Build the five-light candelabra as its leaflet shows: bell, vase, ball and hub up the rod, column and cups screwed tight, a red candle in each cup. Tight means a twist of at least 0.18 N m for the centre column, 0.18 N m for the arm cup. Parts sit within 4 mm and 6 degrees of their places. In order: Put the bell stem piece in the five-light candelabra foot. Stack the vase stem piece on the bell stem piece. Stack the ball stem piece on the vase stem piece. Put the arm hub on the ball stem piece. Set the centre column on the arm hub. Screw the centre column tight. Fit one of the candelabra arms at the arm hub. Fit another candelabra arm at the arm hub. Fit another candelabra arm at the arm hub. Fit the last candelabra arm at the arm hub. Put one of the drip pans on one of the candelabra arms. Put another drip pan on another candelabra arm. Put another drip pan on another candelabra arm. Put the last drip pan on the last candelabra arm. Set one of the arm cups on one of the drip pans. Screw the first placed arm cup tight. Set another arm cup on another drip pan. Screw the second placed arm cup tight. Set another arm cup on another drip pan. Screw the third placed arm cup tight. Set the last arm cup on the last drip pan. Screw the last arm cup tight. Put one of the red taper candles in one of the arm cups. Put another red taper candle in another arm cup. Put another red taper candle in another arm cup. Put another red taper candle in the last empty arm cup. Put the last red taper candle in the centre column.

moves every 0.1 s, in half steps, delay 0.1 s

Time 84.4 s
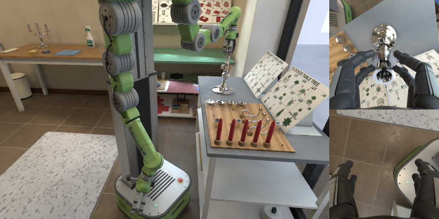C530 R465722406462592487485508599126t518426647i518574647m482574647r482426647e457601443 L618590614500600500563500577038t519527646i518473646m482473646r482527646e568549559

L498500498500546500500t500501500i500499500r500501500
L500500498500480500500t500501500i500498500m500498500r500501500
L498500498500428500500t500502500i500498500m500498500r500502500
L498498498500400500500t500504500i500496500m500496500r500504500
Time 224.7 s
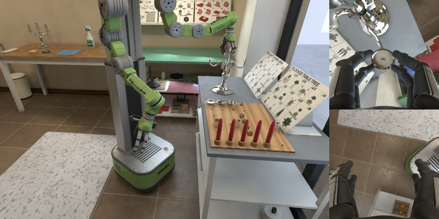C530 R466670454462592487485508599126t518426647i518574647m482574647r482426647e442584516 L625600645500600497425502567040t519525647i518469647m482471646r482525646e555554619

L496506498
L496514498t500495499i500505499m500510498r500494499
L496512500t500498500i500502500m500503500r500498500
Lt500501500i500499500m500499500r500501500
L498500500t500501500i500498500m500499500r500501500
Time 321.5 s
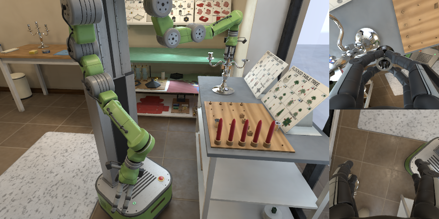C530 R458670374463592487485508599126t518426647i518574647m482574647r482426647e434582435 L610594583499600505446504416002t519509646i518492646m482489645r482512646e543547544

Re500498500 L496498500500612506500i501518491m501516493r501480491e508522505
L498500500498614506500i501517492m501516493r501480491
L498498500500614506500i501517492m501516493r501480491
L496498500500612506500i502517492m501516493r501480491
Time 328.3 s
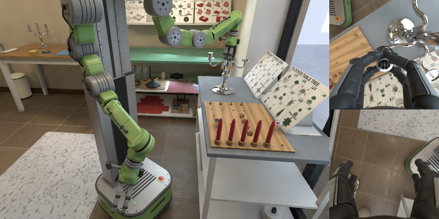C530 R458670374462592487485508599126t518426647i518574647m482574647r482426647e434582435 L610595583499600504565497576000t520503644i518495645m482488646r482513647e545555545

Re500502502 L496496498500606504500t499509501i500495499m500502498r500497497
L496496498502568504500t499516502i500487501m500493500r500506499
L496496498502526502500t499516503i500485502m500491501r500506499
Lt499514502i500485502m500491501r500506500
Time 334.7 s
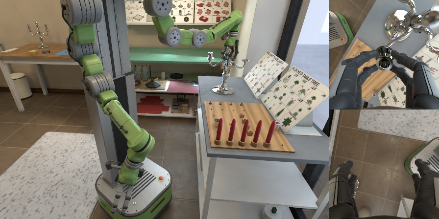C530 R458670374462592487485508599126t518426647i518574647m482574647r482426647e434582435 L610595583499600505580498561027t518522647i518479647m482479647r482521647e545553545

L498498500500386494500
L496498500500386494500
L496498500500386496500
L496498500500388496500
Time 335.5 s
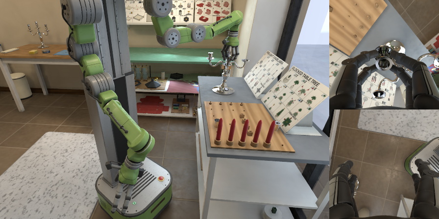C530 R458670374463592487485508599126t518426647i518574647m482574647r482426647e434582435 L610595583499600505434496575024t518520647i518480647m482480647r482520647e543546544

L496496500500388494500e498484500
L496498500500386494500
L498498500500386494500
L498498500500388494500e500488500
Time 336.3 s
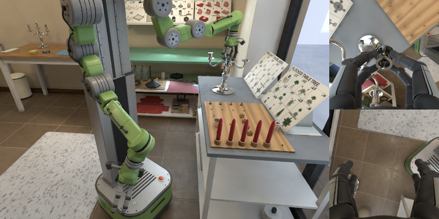C530 R458670374463592487485508599126t518426647i518574647m482574647r482426647e434583435 L610595583499600504430502429024t518520647i518480647m482480647r482520647e543541544

L496498500500386496500e502500500
L498498500500388496500t500497500i500503500m500503500r500497500e502498500
L498498500502388494500t500495500i500505500m500505500r500495500e502502500
L498498500502394494500m500505500r500495500e500502498
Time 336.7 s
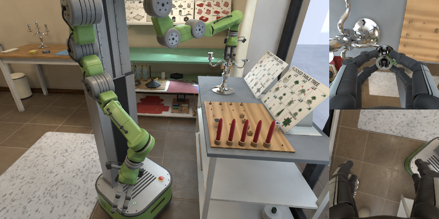C530 R458670374462592487485508599126t518426647i518574647m482574647r482426647e434582435 L610595583499600504504504400023t518519647i518480647m482480647r482520647e543541544

L496498498500430496500t500495500i500505500m500505500r500495500
Lt500495500i500505500m500505500r500495500
L496498500500496500500t500495500i500505500m500505500r500495500
Lt500500499i500500499m500501500r500495500
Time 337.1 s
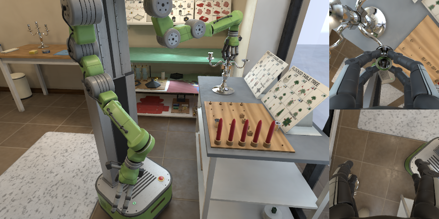C530 R458670374462592487485508599126t518426647i518574647m482574647r482426647e434582435 L610595583499600504553504415012t518514647i518485647m482486647r482514647e543541544

L498498500500504500500t500495498i500507497m500507497r500493497
L498498500500522500500t500491496i500513494m500513494r500487494
L498498500500546502500t500490496i500516494m500515493r500486493
L496498500500576504500r500488494
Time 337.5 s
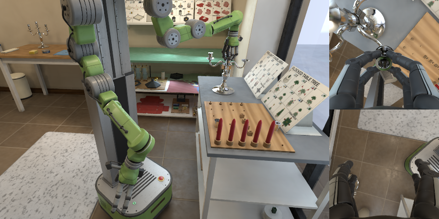C530 R458670374462592487485508599126t518426647i518574647m482574647r482426647e434582435 L610595583499600504544504410008t519511646i518487646m482489646r482511646e543541544

Re500498500 L496496500500600504500i500514494m500512495r500488495e504522502
L496496498500612504500
L496496498500614504500t499491496i500516493m500513494r500487494
L498496498500614506500t499490495i500517492m500515493r500485493
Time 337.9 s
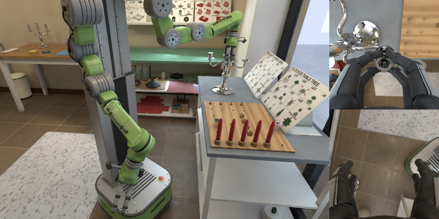C530 R458670374462592487485508599126t518426647i518574647m482574647r482426647e434582435 L610595583499600505474504404006t519510646i518489646m482490645r482510645e543545544

L498496498498614506500t499489495i500519491m500516492r500484492
L496496498498614506500
L496496500500614504500m500516493
L496496498500614504500
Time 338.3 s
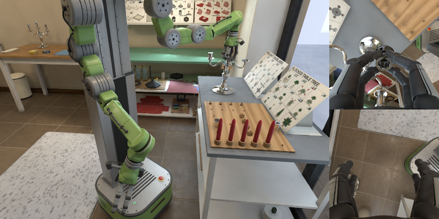C530 R458670374462592487485508599126t518426647i518574647m482574647r482426647e434582435 L610595583499600504412501453004t519509645i518489646m482490645r482509645e544548544

L496496498500614506500
L496496498500614506500
L496496498500614506500
L496496498500612506500
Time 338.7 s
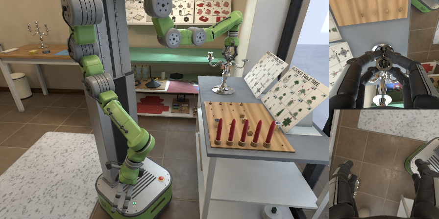C530 R458670374462592487485508599126t518426647i518574647m482574647r482426647e434582435 L610595583499600505406497533004t519509645i518489646m482491645r482510645e544551545

L498496498500612504500
L496496500500614504500
L496496500500614506500
L496496498500614506500i501517492m501514493r501484492
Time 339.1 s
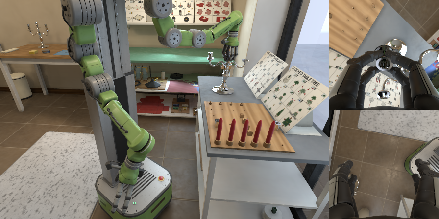C530 R458670374462592487485508599126t518426647i518574647m482574647r482426647e434582435 L610595583499600505460495591004t519510645i518490645m482491645r482510645e545554545

L498496498500614506500e502500500
L498496500500614504500
L496498500500612504500e502500500
Re498506502 L494498500500612506500
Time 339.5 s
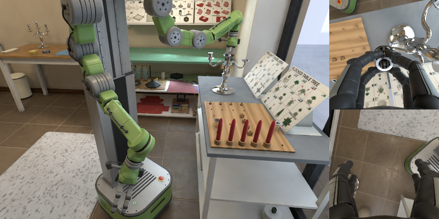C530 R458670374462592487485508599126t518426647i518574647m482574647r482426647e434582435 L610595583499600505540496592004t519510645i518490645m482491645r482510645e546555545

L496498500500614506500t499492496i501513494m501510495r501488494e502500500
L498498498500614504500t500497499i500505499m500503499r500496499e502496500
Re500502500 L498496500500604504500t500501500i500499500m500499500r500501500e498494498
L496498498500546502500t500501500i500499500m500499500r500501500
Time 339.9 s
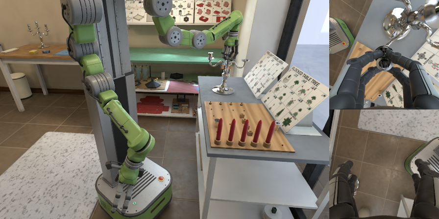C530 R458670374462592487485508599126t518426647i518574647m482574647r482426647e434581435 L610595583499600505594499535006t520510646i518489646m482491645r482511646e546555545

L496498500500480498500t499502500i500499499m500498500r500501500
L496498500500428496500t499502500i500498500m500498500r500502500
L496496500500400496500t499506500i500494500m500493500r500506500
L496496500500388496500t499508500i500492500m500491500r500509500
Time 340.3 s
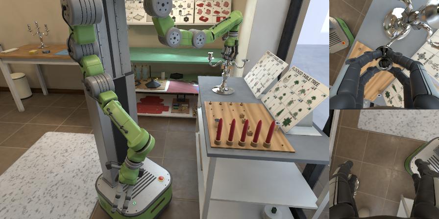C530 R458670374462592487485508599126t518426647i518574647m482574647r482426647e434582435 L610595583499600505585498552011t519513646i518487646m482489645r482512646e545554545

L498498500500386494500t499508500i500492500m500491501r500509501
L498498500502386494500t499504500i500496500m500495501r500505501
L498498500502388494500t500500501i500499501r500501501
L496498500500388494500m500500501
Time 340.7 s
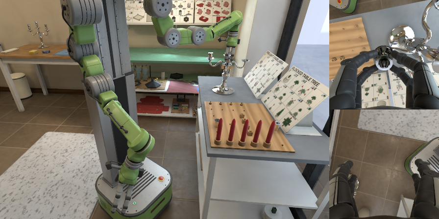C530 R458670374462592487485508599126t518426647i518574647m482574647r482426647e434582435 L610595583499600505520495598026t518521646i518479646m482480646r482521646e544550544

L496498500500386494500e498486500
L496496500500386496500
L498498500500388494500
L498498500500386494500
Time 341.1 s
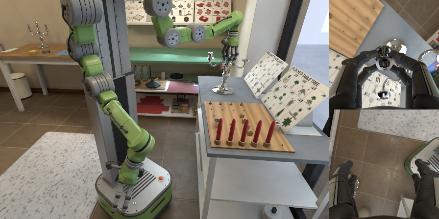C530 R458670374462592487485508599126t518426647i518574647m482574647r482426647e434582435 L610595583499600505442495581024t519520647i518480647m482480647r482520647e544547544

L496498500500386494500
L496496500500386494500e500486500
L496498500500386494500
L498498500500386494500e500490500
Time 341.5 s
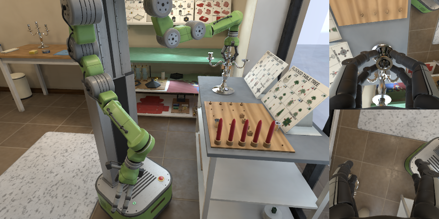C530 R458670374462592487485508599126t518426647i518574647m482574647r482426647e434582435 L610595583499600505401498512024t519520647i518480647m482480647r482520647e543543544

L498498500500388494500e502494500
L498498500500388494500e502500500
L496498500500386496500e502500500
L496498500500386496500e502500500
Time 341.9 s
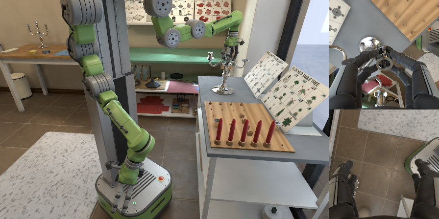C530 R458670374462592487485508599126t518426647i518574647m482574647r482426647e434582435 L610595583499600504423502437024t519520647i518480647m482480647r482520647e543541544

L498496500502386494500e500500500
L498498500502386494500e500502500
L496498500500386494500t500496500i500503500m500503500r500497500
Re500498500 L496498500500386494500t500494500i500506500m500506500r500495500e500500500
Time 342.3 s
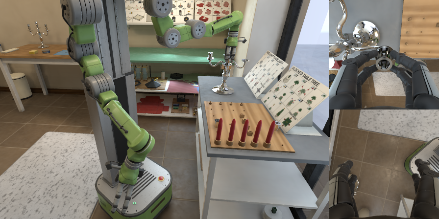C530 R458670374462592487485508599126t518426647i518574647m482574647r482426647e434582435 L610595583499600504494504400024t519520647i518480647m482480647r482520647e543541544

L496496500502394494500t500494500r500495500e500504500
L498498498500432496500t500494500i500506500m500506500r500495500
L498498500500474498500t500494500i500506500m500506500r500495500
Lt500494500i500503500m500506500r500495500
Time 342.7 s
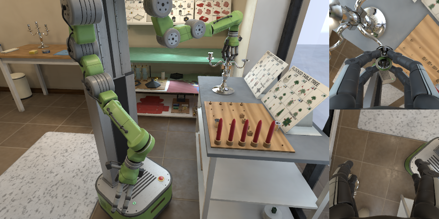C530 R458670374463592487485508599126t518426647i518574647m482574647r482426647e434582435 L610595583499600504552504415011t519513647i518485647m482486647r482515647e543541544

Lt500497498i500504498m500504498r500496498
L496498500500508500500t500493496i500511495m500512494r500489495
L498498500500546502500t500488493i500518491m500519490r500482491
L498496500500588504500t499487493i500520490m500520490r500482491
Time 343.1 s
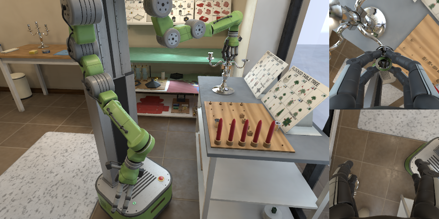C530 R458670374462592487485508599126t518426647i518574647m482574647r482426647e434582435 L610595583499600504548504412005t519510646i518488646m482489646r482512646e543541544

Re500498500 L496496498500608504500t499488494i500518491r500483492e504522502
L496496498500612504500m500517492
L496498498500614506500i500517492
L498496498500614506500
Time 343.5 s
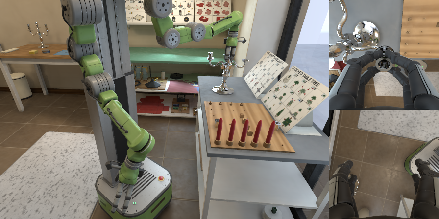C530 R458670374462592487485508599126t518426647i518574647m482574647r482426647e434582435 L610595583499600505474504404002t520508645i518490645m482491645r482510645e543545544

L498498498498614506500
L496496500498614506500
L496496500500614504500
L496498498500614504500
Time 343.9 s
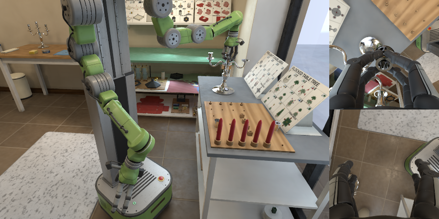C530 R458670374462592487485508599126t518426647i518574647m482574647r482426647e434582435 L610595583499600504411501454002t520508645i518490645m482491645r482510645e544548544

L496498498500614506500
L496496500500614506500
L496496498500614506500
L496496498500610506500
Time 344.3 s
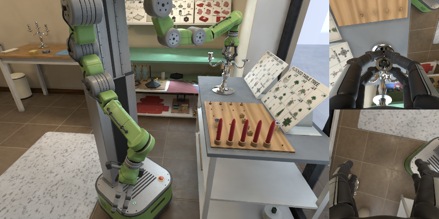C530 R458670374462592487485508599126t518426647i518574647m482574647r482426647e434582435 L610595583499600504406498534002t520508645i518490645m482491645r482510645e544551545

L496498498500594504500
L496496498500578504500
L496496500500570504500
L498498498500568504500
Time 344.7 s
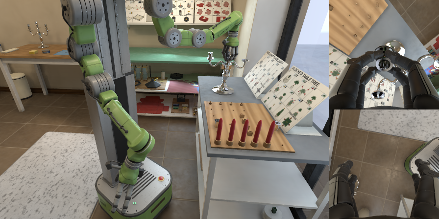C530 R458670374462592487485508599126t518426647i518574647m482574647r482426647e434582435 L610595583499600505445495584002t520508645i518490645m482491645r482510645e545554545

L496498498500568502500
L496498498500568502500
L496498500500568502500
L498496500500568504500
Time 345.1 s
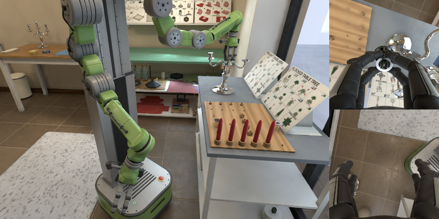C530 R458670374462592487485508599126t518426647i518574647m482574647r482426647e434582435 L610595583499600505492495600002t520508645i518490645m482492645r482510645e545555545

L496498500500568504500
L498498500500564502500e502498500
Re498504502 L498498500500540502500
L496498500500516500500
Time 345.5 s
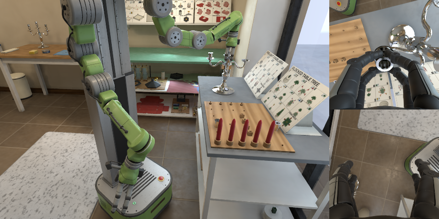C530 R458670374462592487485508599126t518426647i518574647m482574647r482426647e434581435 L610595583499600505537496593001t520507645i518490645m482493644r482511645e546556545

hold
L498496500
hold
hold
hold
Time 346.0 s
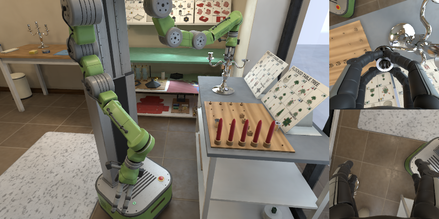C530 R458670374462592487485508599126t518426647i518574647m482574647r482426647e434582435 L610595583499600505539496592001t520507645i518490645m482494644r482511645e546556545

hold
hold
L496496500
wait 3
L496496498500526502500e500492498
L496496498500550502500
L498496498500560502500
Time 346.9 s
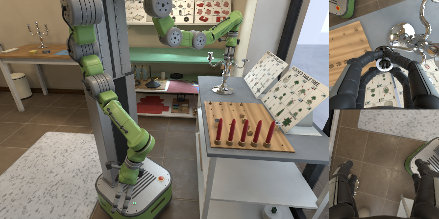C530 R458670374462592487485508599126t518426647i518574647m482574647r482426647e434582435 L609595583499600504544497590001t521507645i518490645m482494644r482510645e545556545

L498496500500556502500
Re500502500 L498496500500536502500e500494500
hold
hold
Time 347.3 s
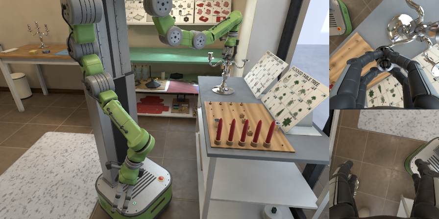C530 R458670374462592487485508599126t518426647i518574647m482574647r482426647e434582435 L609595583499600504573498568000t522505644i518490645m482497643r482509645e545556545

hold
hold
L498496500502532500500
Re500502500 L498496500502556502500e500500498
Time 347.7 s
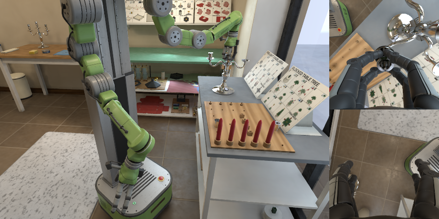C530 R458670374462592487485508599126t518426647i518574647m482574647r482426647e434582435 L609595583499600504574498567000t522505644i518490645m482497643r482509645e545555545

L498496498500544502500t497492496i500518492m500510495r500484493
L498496498500518500500
hold
hold
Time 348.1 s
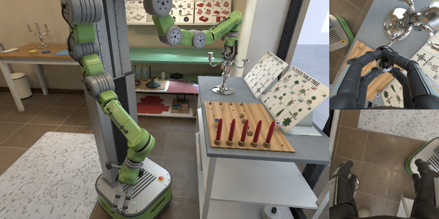C530 R458670374462592487485508599126t518426647i518574647m482574647r482426647e434582435 L609595583499600504588499547000t523503643i518490645m482500642r482509645e545555545

hold
Lt497495498i500516493m500505497r500486494
Lt497504501i500505498m500495501r500496498
Lt497514503i500493501m500483504r500508501
Lt497519503i500489501m500479504r500512501
Lt497518502i500489501m500476505
Lt497511501i500492500m500479503
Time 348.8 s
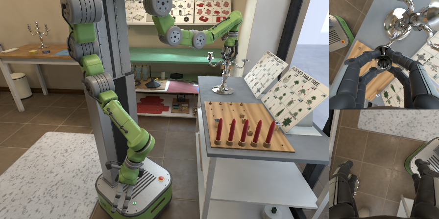C530 R458670374462592487485508599126t518426647i518574647m482574647r482426647e434582435 L610595583499600504588499547016t521514646i518483647m482492644r482515646e545555545

Lt498503500i500497500m500492501
Lt499499500m500500499
Li500502500m500504500
hold
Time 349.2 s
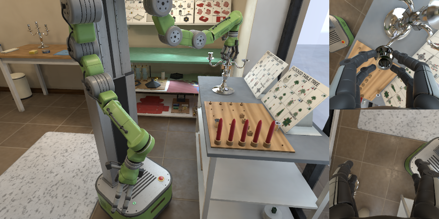C530 R458670374462592487485508599126t518426647i518574647m482574647r482426647e434582435 L610595583499600504589499546031t518524647i518476647m482474647r482522647e545555545

Lt500499500m500502500
hold
hold
Re498512502 L496472500
L496446496500498500500
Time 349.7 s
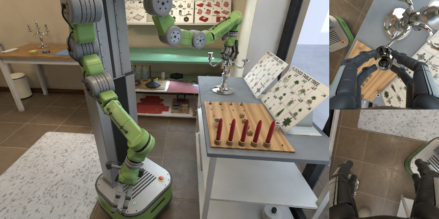C530 R458670374462592487485508599126t518426647i518574647m482574647r482426647e434582435 L610595583499600504589499546028t519522647i518478647m482478647r482522647e545555545

L499426482500488500500
L500422462500478500500
L502430434498468500500
L504448410498462500500
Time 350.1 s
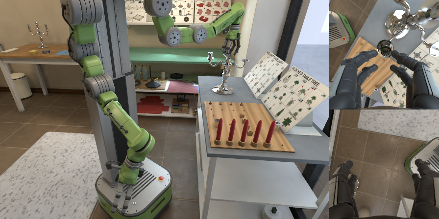C530 R458670374462592487485508599126t518426647i518574647m482574647r482426647e434583435 L610582579499600505585498553028t519522647i518478647m482478646r482522647e546546544

L507472396498460500500
L507494390498460502500
L507516392498460502500
L507532396498460500500
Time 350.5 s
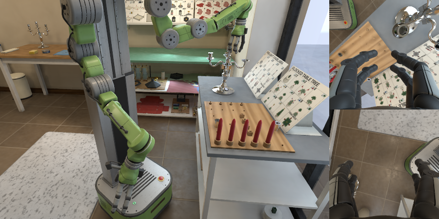C530 R458670374462592487485508599126t518426647i518574647m482574647r482426647e434583435 L611576559499600504567498574028t519522647i518478647m482478646r482522647e543539534

L506546400496460500500
L506552404496460500500
L508558406498462500500
L508562408498462498500
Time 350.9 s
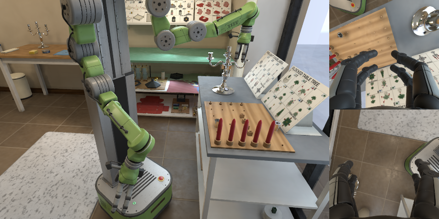C530 R458670374462592487485508599126t518426647i518574647m482574647r482426647e434583436 L613584538498600502543499590028t519522647i518478647m482478646r482522647e541542525

L506562410498460498500
L506564412498460498500
L506568414498462498500
L507570416498462498500
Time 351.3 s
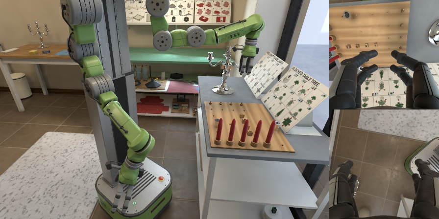C530 R458670374462592487485508599126t518426647i518574647m482574647r482426647e434583436 L615598519498600501515499599028t519522647i518478647m482478646r482522647e541548517

L507570418500460498500
L507572418500460498500
L507572418498462496500
Re500502498 L507574420498462496500e512510467
